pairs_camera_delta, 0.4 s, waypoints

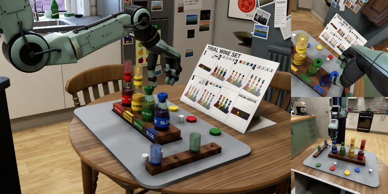R 59 -56 1153, -1 94 35, 81 -20 56, 50, tips 19 21 149, 31 90 150, 8 91 150, -14 48 80. Base. Camera 576, 0 -94 -35

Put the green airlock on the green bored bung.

position x=+71 y=+91 z=-90 rotation rx=-0.2 ry=+0.2 rz=-0.2 thumb thumb_x=+0 thumb_y=-1 thumb_z=+0 index index_x=+0 index_y=+1 index_z=-1 middle middle_x=+0 middle_y=+0 middle_z=+0 ring ring_x=+0 ring_y=+0 ring_z=+0 | base forward=+0 left=+0 turn_left=+0.0
